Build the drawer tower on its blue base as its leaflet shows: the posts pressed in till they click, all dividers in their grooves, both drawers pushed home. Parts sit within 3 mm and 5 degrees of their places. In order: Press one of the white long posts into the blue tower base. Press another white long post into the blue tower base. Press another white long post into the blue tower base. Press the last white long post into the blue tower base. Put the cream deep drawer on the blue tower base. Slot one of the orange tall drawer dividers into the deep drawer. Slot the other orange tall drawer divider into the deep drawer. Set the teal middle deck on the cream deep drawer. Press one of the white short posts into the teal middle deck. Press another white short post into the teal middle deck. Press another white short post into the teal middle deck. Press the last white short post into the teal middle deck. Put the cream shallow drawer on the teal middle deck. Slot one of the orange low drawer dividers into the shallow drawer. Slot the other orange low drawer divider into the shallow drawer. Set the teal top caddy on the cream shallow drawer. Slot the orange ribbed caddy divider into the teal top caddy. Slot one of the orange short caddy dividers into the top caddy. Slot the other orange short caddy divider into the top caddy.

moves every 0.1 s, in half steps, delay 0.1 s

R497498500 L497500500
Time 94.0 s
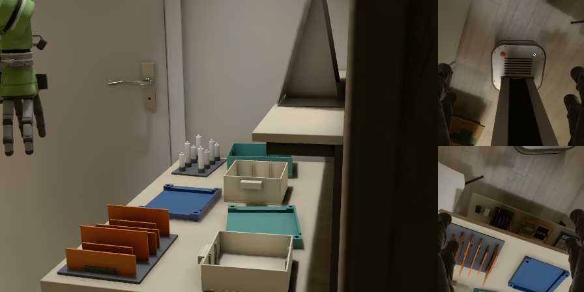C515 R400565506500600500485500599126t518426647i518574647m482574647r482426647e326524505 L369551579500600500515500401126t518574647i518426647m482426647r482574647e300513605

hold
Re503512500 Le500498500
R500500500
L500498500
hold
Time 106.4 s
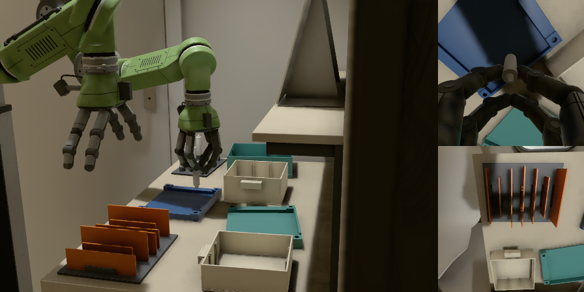C515 R449565470500600500524500597126t518399627i518602629m482602629r482398629e381526497 L488591532500600501585500553009t518511646i518486646m482495645r482505645e425535576

L499504404497484500500
L500506419497486500500
L499508445499490499500
L499508472
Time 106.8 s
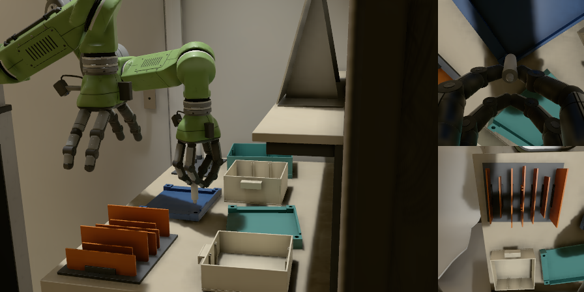C515 R449565469500600500524500597126t518399627i518602629m482602629r482398629e381526497 L488593514500600501579499562009t518511646i518486646m482495645r482505645e430532567

L499504490
hold
hold
hold
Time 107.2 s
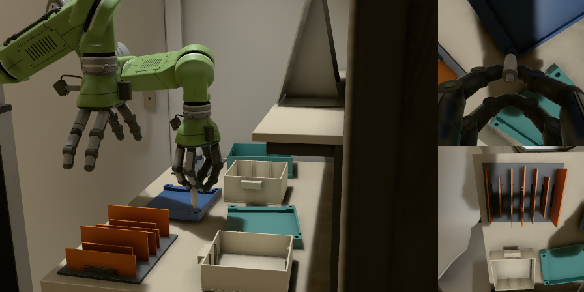C515 R449565470500600500524500597126t518399627i518602629m482602629r482398629e381526497 L488594513500600500579500562009t518511646i518486646m482495645r482505645e431532566

hold
L500508503500498500500
L501516504
L500518503
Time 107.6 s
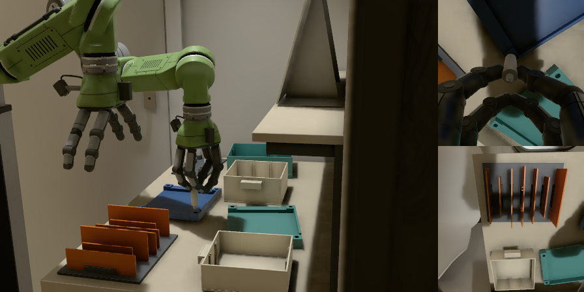C515 R449565470500600500524500597126t518399627i518602629m482602629r482398629e381526497 L488596514500600500578500563009t518511646i518486646m482495645r482505645e431532566

L500514503
L499512501
L499512501
L497516503
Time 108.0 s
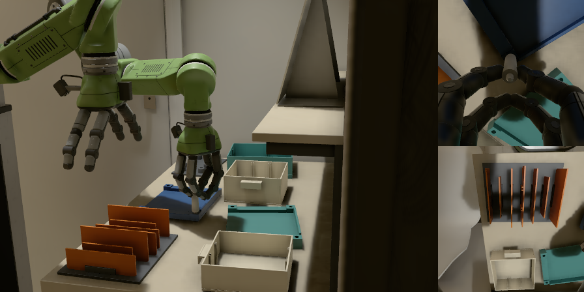C515 R449565470500600500524500597126t518399627i518602629m482602629r482398629e381526497 L488599514500600500578500562009t518511646i518486646m482495645r482505645e431532566

L496518504
L494526505
L494532508
L492530510
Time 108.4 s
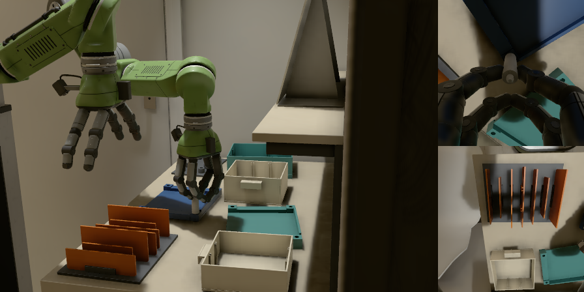C515 R448565470500600500524500597126t518399627i518602629m482602629r482398629e381526497 L489600514501600500578499563009t519511645i518486645m482495645r482505645e432532565

hold
L494520505
L496508504
L497500503
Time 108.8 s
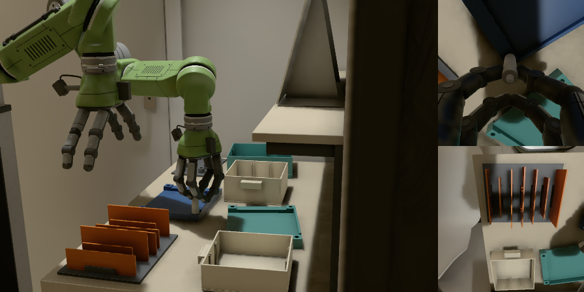C515 R449565470500600500524500597126t518399627i518602629m482602629r482398629e381526497 L488599514500600501578499563009t519511645i518486645m482495645r482505645e432532565

L497494503
L497492503
L497490503
hold
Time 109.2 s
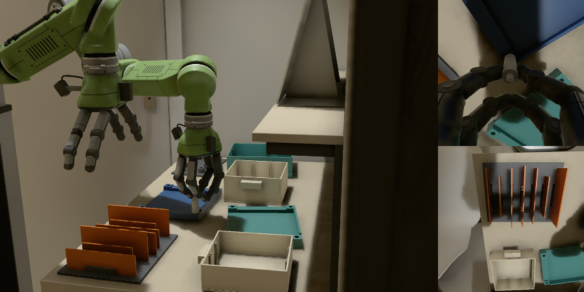C515 R449565470500600500524500597126t518399627i518602629m482602629r482398629e381526497 L488599514500600500578500563009t518511646i518486645m482495645r482505645e431532566

L499494501
hold
hold
L500502500
L499506501t500480490i500529485m500526484r500474484
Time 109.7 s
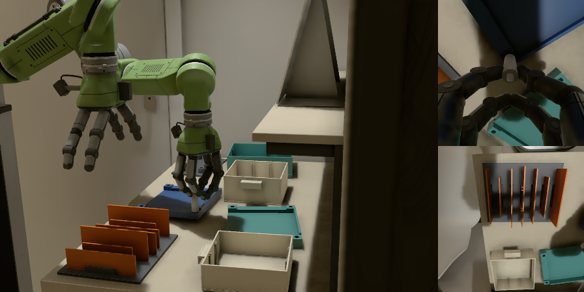C515 R449565470500600500524500597126t518399627i518602629m482602629r482398629e381526497 L488598514500600500578500563009t518511646i518486645m482495645r482505645e431532566

Lt500493497i500511496m500510495r500490495
Lt500501500i500500501m500499500r500501500
Lt500501500i500499500
L499500501t500501500i500499500m500499500r500501500
Lt500501499i500498499m500499499r500501499
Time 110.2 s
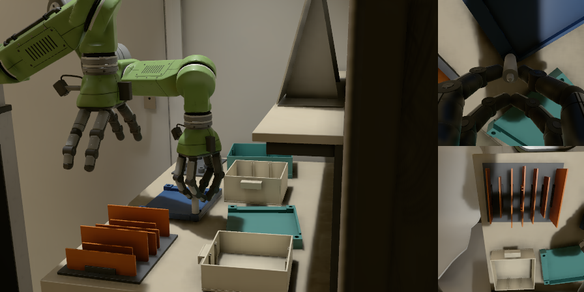C515 R449565470500600500524500597126t518399627i518602629m482602629r482398629e381526497 L488599514500600500578500563014t518514646i518483646m482493646r482507646e431532566

Lt500505500i500495500m500493500r500507500
Lt500510500i500491500m500487501r500512501
Lt500507500i500493500r500512501
Lt500502501i500498501m500492501r500508501
